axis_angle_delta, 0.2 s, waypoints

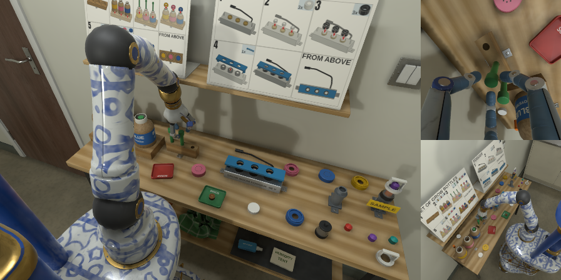R 504 72 119, 21 0 -98, -49 86 -11, 37, tips 0 -27 146, 22 13 146, -23 13 146. Base. Camera -171 -317 747, 70 27 -66, 36 -93 0

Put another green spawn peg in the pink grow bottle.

position: 0.0 0.0 -0.4; rotation: 0.15 -0.98 -0.11 0.2; gripper: 3.0; thumb: 0.0 0.0 0.1; index: -0.1 -0.1 0.0; middle: 0.1 0.0 0.0
base: 0.0 0.0 0.0
